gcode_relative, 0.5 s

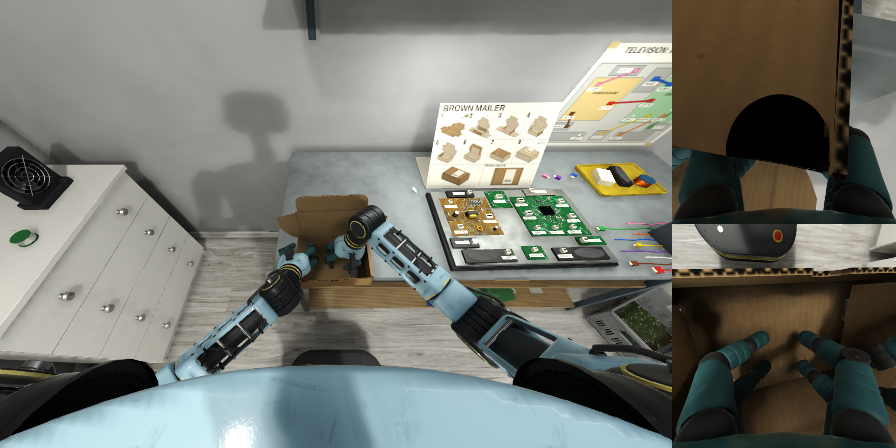R 414 -10 24, 0 28 -96, -1 96 28, 29, tips 19 -23 131, 19 23 131, -19 23 131, -19 -23 131. L 436 105 53, 79 -6 -61, -5 99 -16, 32, tips 19 24 131, 19 -25 131, -19 -24 131, -19 24 131. Base. Head 0 56. Camera 120 0 668, 56 0 -83, 0 -100 0

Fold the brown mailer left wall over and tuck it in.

T1 G91 G1 X0.0 Y0.0 Z0.0 A0.0 B0.0 C0.0 S38.6
T2 G91 G1 X-0.1 Y0.2 Z-0.5 A0.2 B-0.1 C-0.3 S29.8
T2 M100 (index) 0.0 1.2 0.2
